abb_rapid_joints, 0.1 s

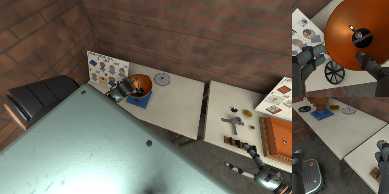R joints -23 54 88 125 -60 -16, 384 -343 279, 36 81 -47, 92 -39 3, 126, tips 0 -75 146, 12 74 147, -12 74 147. L joints -24 23 124 -10 -72 92, 408 394 277, 52 39 -76, -10 -85 -51, 55, tips 0 36 146, 12 -36 146, -12 -36 147. Torso joints 933. Base. Camera 99 35 917, 40 29 -87, 59 -81 0
T_ROB_R: MoveAbsJ [-22.9,53.6,87.6,124.8,-60.5,-15.8], vmax, fine, tool0;
T_ROB_R: g_MoveTo 126.1;
T_ROB_R: Set_thumb [0.0,-74.9,145.6];
T_ROB_R: Set_index [11.5,73.6,146.7];
T_ROB_R: Set_middle [-11.5,73.6,146.7];
T_ROB_L: MoveAbsJ [-23.9,23.1,123.7,-10.4,-71.6,91.6], vmax, fine, tool0;
T_ROB_L: g_MoveTo 55.3;
T_ROB_L: Set_thumb [0.0,36.5,145.7];
T_ROB_L: Set_index [11.5,-36.2,146.2];
T_ROB_L: Set_middle [-11.5,-35.7,146.8];
Set_torso [932.5];
Set_base [0.0,0.0,0.0];

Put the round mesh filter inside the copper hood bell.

T_ROB_R: MoveAbsJ [-22.3,53.0,88.0,123.4,-60.4,-14.6], vmax, fine, tool0;
T_ROB_L: MoveAbsJ [-23.3,23.7,122.7,-9.5,-71.4,91.7], vmax, fine, tool0;
T_ROB_L: g_MoveTo 55.9;
T_ROB_L: Set_thumb [0.0,36.4,145.7];
T_ROB_L: Set_index [11.5,-36.1,146.1];
T_ROB_L: Set_middle [-11.5,-36.8,146.3];
Set_base [26.8,19.4,-3.8];
